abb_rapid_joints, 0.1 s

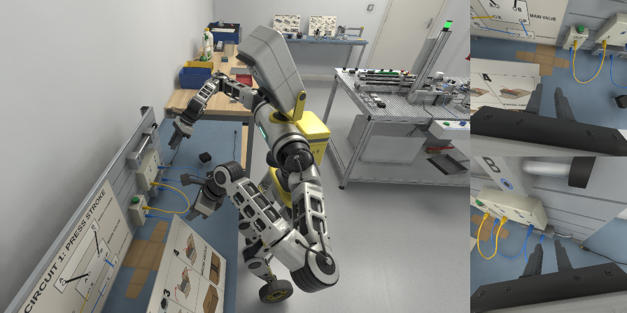R joints 96 62 -93 127 -115 64 54, 467 -177 205, 58 21 -79, 31 -95 -3, 24. L joints 59 74 -38 135 -101 86 35, 400 248 247, 51 -18 -84, -36 -93 -2, 24. Torso joints 398. Base. Camera 374 718 834, -17 -76 -62, -98 20 2
T_ROB_R: MoveAbsJ [96.1,61.6,-93.1,127.0,-115.3,64.4,54.4], vmax, fine, tool0;
T_ROB_R: g_MoveTo 24.1;
T_ROB_L: MoveAbsJ [59.2,73.6,-38.5,134.8,-100.7,85.5,34.9], vmax, fine, tool0;
T_ROB_L: g_MoveTo 24.5;
Set_torso [397.8];
Set_base [0.0,0.0,0.0];

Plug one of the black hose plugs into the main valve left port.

T_ROB_R: MoveAbsJ [94.5,70.9,-93.4,123.5,-103.4,56.0,28.6], vmax, fine, tool0;
T_ROB_L: MoveAbsJ [52.8,92.2,-37.9,134.3,-91.5,68.7,22.2], vmax, fine, tool0;
Set_base [0.2,0.0,0.0];
